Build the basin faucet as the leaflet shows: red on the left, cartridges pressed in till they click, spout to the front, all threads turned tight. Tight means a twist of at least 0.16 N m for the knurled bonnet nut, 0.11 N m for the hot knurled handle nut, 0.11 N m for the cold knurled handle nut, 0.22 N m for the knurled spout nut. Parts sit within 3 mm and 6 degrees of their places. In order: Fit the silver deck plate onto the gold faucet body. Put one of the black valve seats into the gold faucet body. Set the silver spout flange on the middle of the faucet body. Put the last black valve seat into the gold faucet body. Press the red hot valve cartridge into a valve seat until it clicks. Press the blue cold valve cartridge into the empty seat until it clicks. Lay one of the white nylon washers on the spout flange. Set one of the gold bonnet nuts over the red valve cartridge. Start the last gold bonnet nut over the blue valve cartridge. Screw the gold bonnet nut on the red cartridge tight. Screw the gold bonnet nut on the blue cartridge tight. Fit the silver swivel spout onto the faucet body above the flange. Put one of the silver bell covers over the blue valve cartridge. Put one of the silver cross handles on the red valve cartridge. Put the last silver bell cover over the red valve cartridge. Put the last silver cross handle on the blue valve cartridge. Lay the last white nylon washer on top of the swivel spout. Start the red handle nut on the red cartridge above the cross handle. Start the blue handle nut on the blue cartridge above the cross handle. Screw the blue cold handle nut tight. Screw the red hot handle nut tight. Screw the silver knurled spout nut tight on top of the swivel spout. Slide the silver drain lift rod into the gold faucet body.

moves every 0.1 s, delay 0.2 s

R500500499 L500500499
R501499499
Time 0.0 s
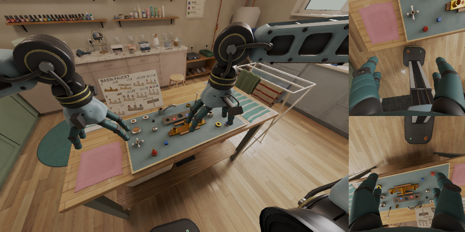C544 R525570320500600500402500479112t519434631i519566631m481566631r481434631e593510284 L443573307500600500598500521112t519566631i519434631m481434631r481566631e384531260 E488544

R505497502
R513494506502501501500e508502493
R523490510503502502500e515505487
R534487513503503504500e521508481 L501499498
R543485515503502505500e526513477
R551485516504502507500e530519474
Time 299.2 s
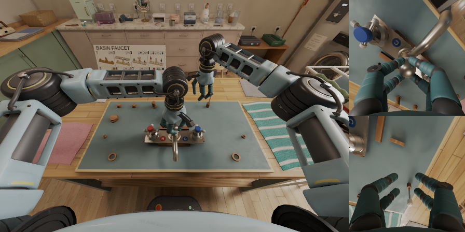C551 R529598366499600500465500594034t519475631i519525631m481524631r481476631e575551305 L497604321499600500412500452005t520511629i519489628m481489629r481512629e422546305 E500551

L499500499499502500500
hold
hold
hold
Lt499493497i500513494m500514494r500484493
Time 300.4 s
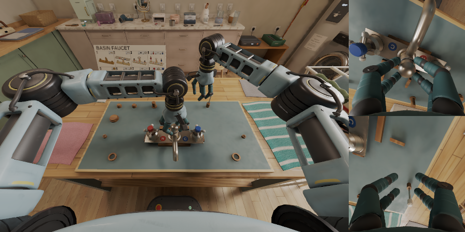C551 R529598366499600500465500594034t519475631i519525631m481524631r481476631e575551305 L496604321500600500407500463031t519524632i519477631m481477631r481523631e422546305 E500551

Li500501500
Li500502500m500502500r500498500
L500495499
L500488499r500499500
R497499495500499500500 L494478499500495500500
R492499488500497500500 L485470499500487500500
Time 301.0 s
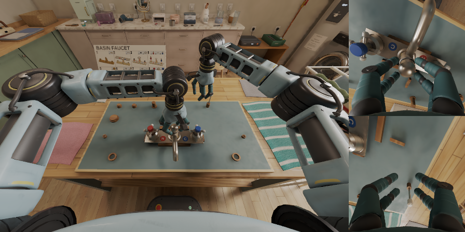C551 R529597366499600500465500594034t519475631i519525631m481524631r481476631e575551305 L497603321500600500407500463030t518523631i519477631m481477631r481523631e422546305 E500551

R485499478500492500500 L471470501501476500500t500505501i500495500m500495500r500505500
R477498468500486500500 L457479501500465500500
R473498463500482500500 L448488502500458500500
R472498462499479500500 L446495502499454500500
R473498463499477500500 L448497503500453501500e460498478
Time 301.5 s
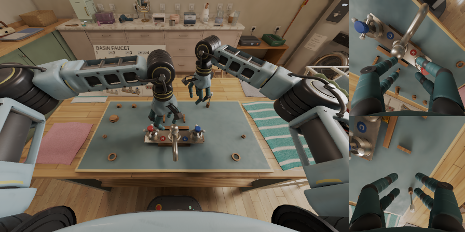C551 R522597357500600500453499588034t519475631i519525631m481524631r481476631e578552304 L484593322500600500427500432038t518528632i519473631m481473631r481527631e410542301 E500551

R475498464499475500500 L451499503500453501500e464498477
R476498465499475500500 L453499502500453501500e467498476
R477498465499476500500 L454499502499453500500
R476498465499476500500 L454498502499453500500
R475498464499476500500 L454499502499453501500
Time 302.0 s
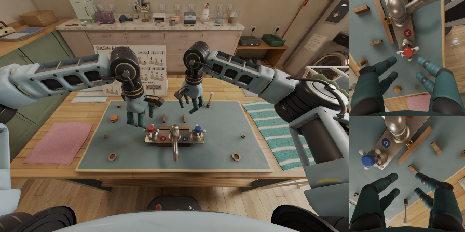C551 R512597342500600500425500566034t519475631i519525631m481524631r481476631e578552304 L463592324501600500488500401039t518528632i519472631m481472631r481528631e393541290 E500551

R474499462499476500500 L452499502500453501500
R473499460500477501500 L450498502500453501500
R475499463500481501500 L448498502500456501500
R479501470500487500500 L449498502500461501500
R486503479499493500500 L456499502500470501500
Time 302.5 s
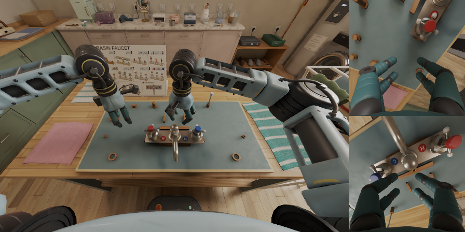C551 R502596328500600500408500539034t519475631i519525631m481524631r481476631e575552305 L444592325501600500549499413040t518528632i519472631m481472631r481528631e384543280 E500551

R493505489 L467499502500479501500
R499505495 L478499501500488501500
L488499500500494501500
L494499499
L498499499
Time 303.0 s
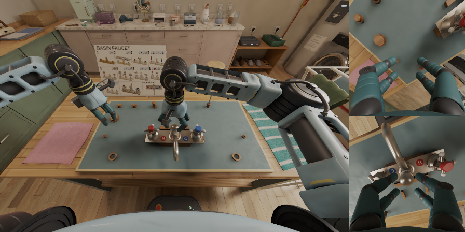C551 R497598321500600499405500531034t519475631i519525631m481524631r481476631e571553306 L427592326501600500578499437040t518528632i519472631m481472631r481528631e377546269 E500551

hold
hold
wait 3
L502499499
L503499499
hold
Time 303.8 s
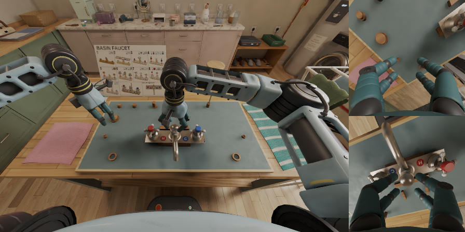C551 R497598321500600499405500531034t519475631i519525631m481524631r481476631e571553306 L427592326500600500578500438040t518528632i519472631m481472631r481528631e377546269 E500551

hold
hold
hold
R501505499
R501510499
R501513499
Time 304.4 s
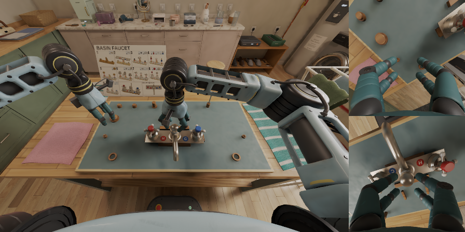C551 R497598321500600499405500531034t519475631i519525631m481524631r481476631e571554306 L427592326500600500578500438040t518528632i519472631m481472631r481528631e377546269 E500551

R501512499 L501499499
R502509499
R502506499
R501503499
hold
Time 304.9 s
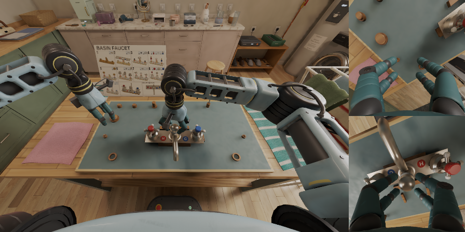C551 R497603321500600499405500531034t519475631i519525631m481524631r481476631e572556306 L427592326500600500578500438040t518528632i519472631m481472631r481528631e377546269 E500551

hold
Rt500505500i500494500m500495500r500505500
Rt500512500i500488500m500489500r500511500
Ri500488500m500489500
Rt500502500i500496499m500497500r500503500
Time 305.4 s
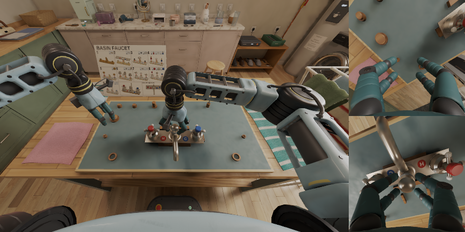C551 R497604321500600499405500531025t519479631i519521631m481520631r481480631e572556306 L427592326500600500578500438040t518528632i519472631m481472631r481528631e377546269 E500551

Rt500506497i500489495m500490496r500510496
Rt500511494i500481491m500481491r500518491
Rt500515493i500478489m500477489r500522489
Rt500512495
Rt500512495i500480490m500481491r500520491
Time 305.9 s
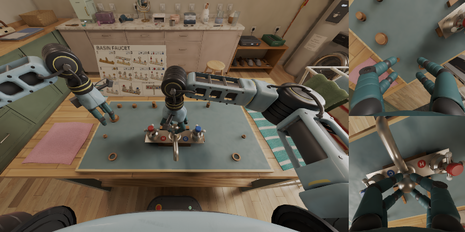C551 R497604321500600499405500531010t519487629i519513630m481512629r481487629e572556306 L427592326500600500578500438040t518528632i519472631m481472631r481528631e377546269 E500551

Rt499511496
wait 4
R502497499
R502496499
hold
hold
R502497499500523500500
R502497499500546500500
R501497499501563500500
R501497499501568500500
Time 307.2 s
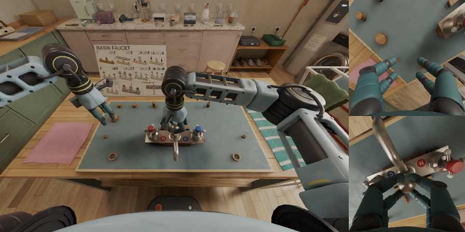C551 R497604321500600499414500551009t519488629i519513629m481512629r481488629e572556306 L427592326500600500578500438040t518528632i519472631m481472631r481528631e377546269 E500551

R501497499501570500500
R501497499500570500500
R501497499500570500500
R501497498500570500500
R501497498501570500500
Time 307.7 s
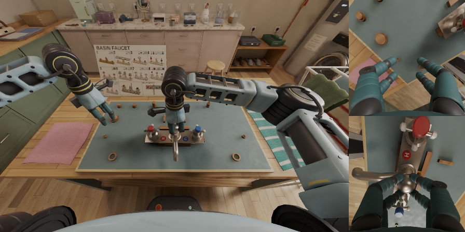C551 R497604321500600499500501600008t519488629i519512629m481511629r481488630e572557306 L427592326500600500578500438040t518528632i519472631m481472631r481528631e377546269 E500551

R501497499501570500500
R501497499501570500500
R501497499501570500500
R501497499500570500500
R501497499500570500500
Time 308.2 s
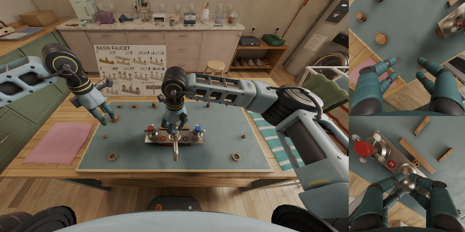C551 R497604321500600500586500551008t519488629i519512629m481511629r481488630e572557306 L427592326500600500578500438040t518528632i519472631m481472631r481528631e377546269 E500551

R501497499500570500500
R501497499500570500500
R501497499500570500500
R501497499500570500500
R501497499500570499500
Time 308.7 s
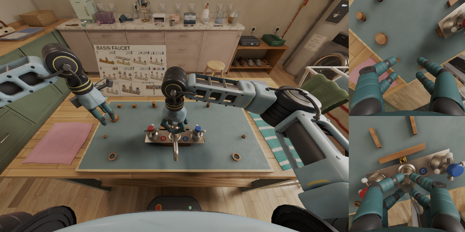C551 R497604321500600500587500451008t519488629i519512629m481512629r481488630e572558306 L427592326500600500578500438040t518528632i519472631m481472631r481528631e377546269 E500551

R501497499500570499500
R501497499500570499500
R502497499501570500500e497505500
R502497499501570500500
R502497499500570500500
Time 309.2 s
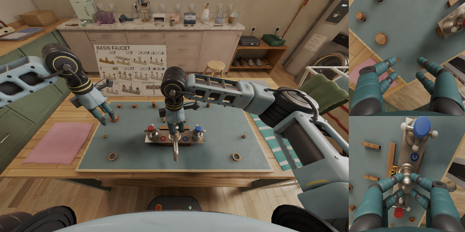C551 R497604321501600500502500400009t519488629i519512629m481512629r481488630e571560306 L427592326500600500578500438040t518528632i519472631m481472631r481528631e377546269 E500551

R502497499500570500500
R502497499500570500500
R502497499500570500500
R502497499500566500500
R502497499500547500500
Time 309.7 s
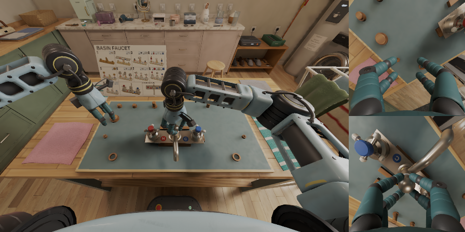C551 R497604321500600500420500440009t519488629i519512629m481512629r481488629e571562306 L427592326500600500578500438040t518528632i519472631m481472631r481528631e377546269 E500551

hold
hold
hold
hold
hold
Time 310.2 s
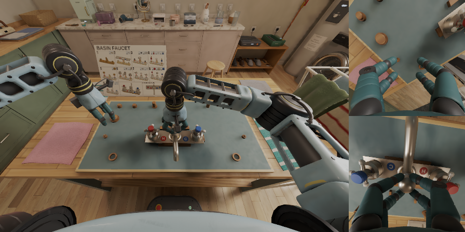C551 R497604321500600500401500487009t519488629i519512629m481512629r481488629e571563306 L427592326500600500578500438040t518528632i519472631m481472631r481528631e377546269 E500551

R501499499500500500500
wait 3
R501500499
Ri501480491m501482491r501519490
hold
hold
Rt499507497i501486494m501487494r501514493
Rt500502499i500496498m500496498r500504498
Rt500499500i500501500m500501500r500499500
Rt500497500i500503500m500503500r500497500
Rt500495500i500505500m500506500r500494500
Rt499491501i500508501m500509501r500491501
Rt499490501i500510501m500511501r500489501
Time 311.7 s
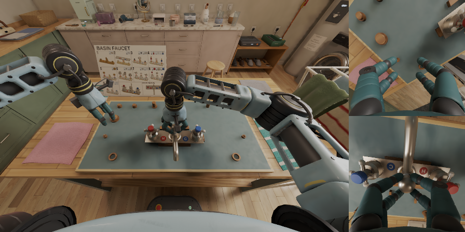C551 R497604321500600499401500487013t519485629i519514630m481514630r481486630e570563306 L427592326500600500578500438040t518528632i519472631m481472631r481528631e377546269 E500551

R501499499t499493501i500510501m500510501r500491501
R501499499500495500500t500498501i500504501m500504501r500496501
R501497499500475500500t500501501m500500501r500500501
R502496499500453500500i500499500
R502497499500438501500
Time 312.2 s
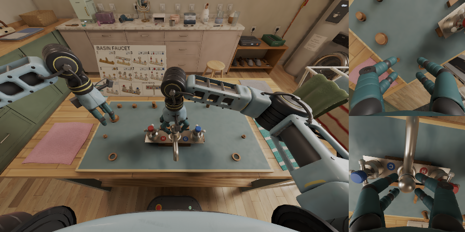C551 R497604321500600499402500478032t519476631i519525631m481524631r481476631e570563306 L427592326500600500578500438040t518528632i519472631m481472631r481528631e377546269 E500551

R502498499500432501500i500499500
R501499499500431500500
R501499499500430500500
R500499499500430500500
R501499499500430500500
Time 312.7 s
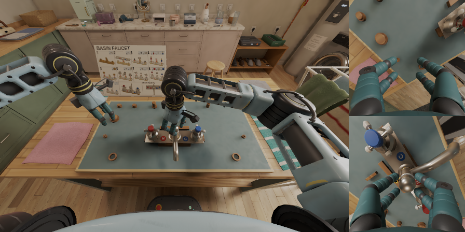C551 R497604321500600500463500407030t519477631i519523631m481523631r481477631e571561306 L427592326500600500578500438040t518528632i519472631m481472631r481528631e377546269 E500551

R501499499500431500500
R501500499500431500500
R501500499500431500500
R501500499500430501500
R501499499500430501500
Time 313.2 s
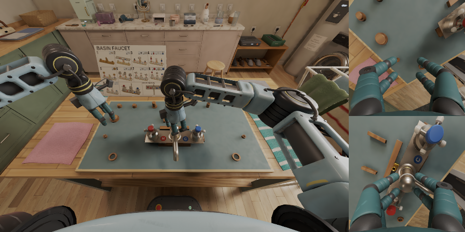C551 R497604321501600500561499421030t519477631i519523631m481523631r481477631e571559306 L427592326500600500578500438040t518528632i519472631m481472631r481528631e377546269 E500551

R501499499500430501500
R501499499500431500500
R501499498500431500500
R501500498500431500500
R501500499500430501500
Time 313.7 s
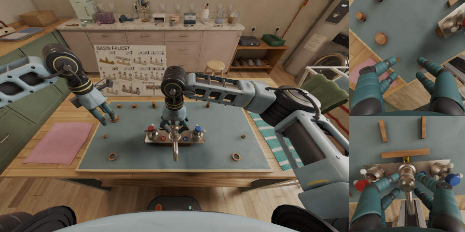C551 R497604321501600500599499513030t519477631i519523631m481523631r481477631e571558306 L427592326500600500578500438040t518528632i519472631m481472631r481528631e377546269 E500551

R501500499500430501500
R501499499500430501500
R502499499500431500500
R501499499500431500500
R501499499500431500500
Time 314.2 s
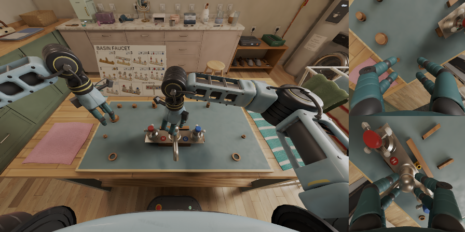C551 R497604321500600500539500592030t519477631i519523631m481523631r481477631e572557306 L427592326500600500578500438040t518528632i519472631m481472631r481528631e377546269 E500551

R501499499500430500500
R501500499500430500500
R501500499500430500500
R501500499500431500500
R501499499499436500500t500507500i500493500m500492500r500508500
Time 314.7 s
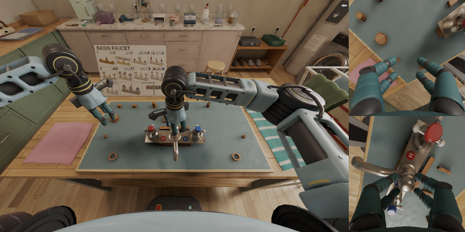C551 R497604321500600500440500580030t519477631i519523631m481523631r481477631e572556306 L427592326500600500578500438040t518528632i519472631m481472631r481528631e377546269 E500551

R501499499499456500500t500502499i500497499m500497499r500504499
R501500499500477500500t500508498i500489497m500488497r500512497
R501500499t500505500i500495500m500495500r500506500
Rt500503501i500497501
Rt500500501i500498500m500498500r500502500
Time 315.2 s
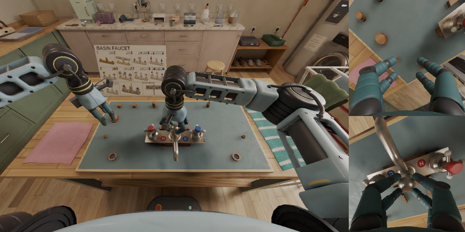C551 R497604321500600500405500532017t519483630i519517630m481515630r481484630e572556306 L427592326500600500578500438040t518528632i519472631m481472631r481528631e377546269 E500551

Rt500506497i500488495m500489495r500512495
Rt500512494i500479490m500480490r500520490
R501500499500506500500i500481491m500482491r500518491
R501499499500526500500t500509496
R501498499500547500500
R501498499500562500500t499509496r500517492
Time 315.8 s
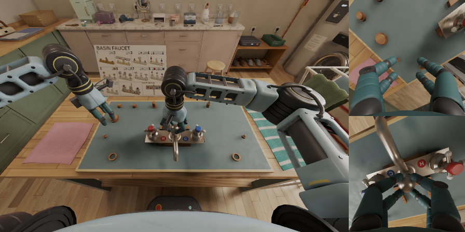C551 R497604321500600500407500536012t519486629i519514630m481513629r481487630e572556306 L427592326500600500578500438040t518528632i519472631m481472631r481528631e377546269 E500551

R501498498500568500500t499511495i500481491m500482491r500519490
R501498498501569500500
R501498499501570500500t500512495i500479490m500480491r500521490
R501498499501570500500
R501498499501570500500
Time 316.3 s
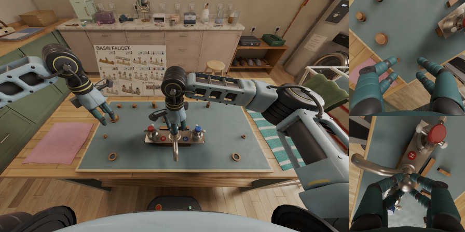C551 R497604321500600500472500596012t519486629i519514629m481513629r481488630e572557306 L427592326500600500578500438040t518528632i519472631m481472631r481528631e377546269 E500551

R501498499501570500500
R501498499500570500500
R501498499500570501500
R500498499501569500500
R500498499501569500500
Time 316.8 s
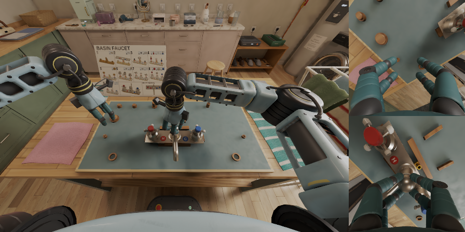C551 R497604321500600500569500572011t520486629i519513629m481512630r481487630e572557306 L427592326500600500578500438040t518528632i519472631m481472631r481528631e377546269 E500551

R500498499501570500500
R500498499500570500500
R501498499500570500500
R501498500500570500500
R501498500501570500500
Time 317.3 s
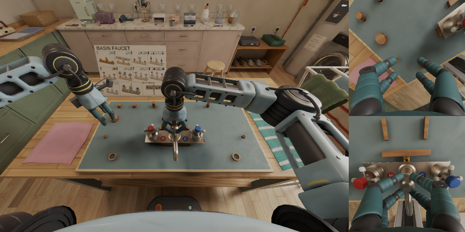C551 R497604321500600500599500487011t520487629i519513629m481512630r481487630e571558306 L427592326500600500578500438040t518528632i519472631m481472631r481528631e377546269 E500551

R501498500501570500500
R501498500500570500500
R501498500500570500500
R501498500500570500500
R502498500500570500500
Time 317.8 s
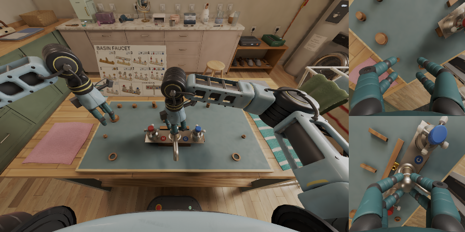C551 R497604321500600500529500404011t520487629i519514630m481512630r481487630e571560306 L427592326500600500578500438040t518528632i519472631m481472631r481528631e377546269 E500551

R502498499500570500500
R502498499500570500500
R502498499500570499500
R502498499500570500500
R502498499500564500500t499511496i501479490m501480490r501521489e499508499
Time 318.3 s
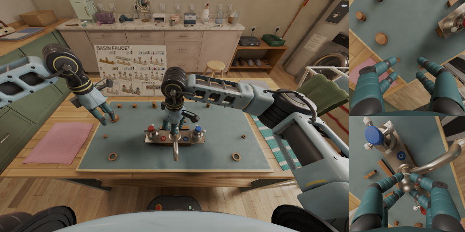C551 R497604321500600500432500426011t520487629i519514630m481512630r481488630e571561306 L427592326500600500578500438040t518528632i519472631m481472631r481528631e377546269 E500551

R502498499500544500500
R502498499500523500500
hold
hold
Ri501479490m501480490r501521489
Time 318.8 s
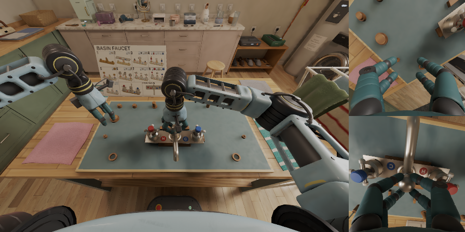C551 R497605321500600500401500487011t519487629i519514630m481512630r481488630e571563306 L427592326500600500578500438040t518528632i519472631m481472631r481528631e377546269 E500551

Rt499510496i501480491m501481491r501520490
Rt499505498i501490496m501491496r501510496
Rt500499500i500501500m500501500r500499500
Rt500498500i500502500m500502500r500498500
Rt500496500i500504500m500504500r500496500
Rt500493500i500506500m500507500r500492500
Rt499491501i500507500m500509500r500490500
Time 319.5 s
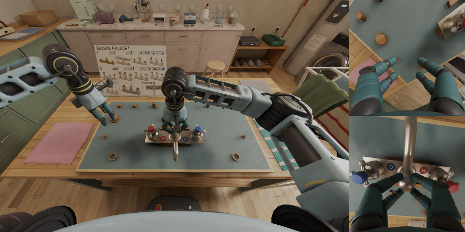C551 R497604321500600500401500488017t520484630i519517630m481515630r481485630e571563306 L427592326500600500578500438040t518528632i519472631m481472631r481528631e377546269 E500551

Rt499494501i500506500m500509500
Ri500502500m500504500r500496500
R500500499500485500500t500500501i500500501m500501501r500500501
R500500499500463500500r500501501
R501499499500444500500
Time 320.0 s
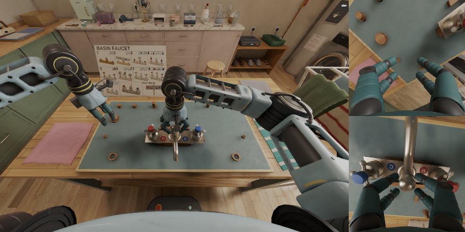C551 R497604321500600499401500484031t519477631i519524631m481524630r481476630e571563306 L427592326500600500578500438040t518528632i519472631m481472631r481528631e377546269 E500551

R501499499500434500500
R501499499500431500500
R501500499500430500500
R501500498500430500500
R501499498500431500500
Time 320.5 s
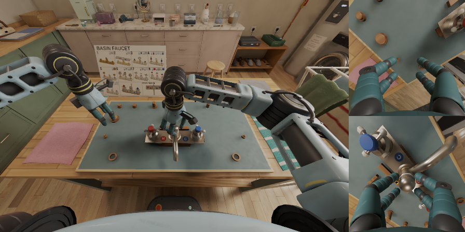C551 R497604321501600500453500412030t519477631i519523631m481524631r481477631e571561306 L427592326500600500578500438040t518528632i519472631m481472631r481528631e377546269 E500551

R501499499500431500500
R501499499500430500500
R501500499500430500500
R501500499500430501500
R501499499500431501500
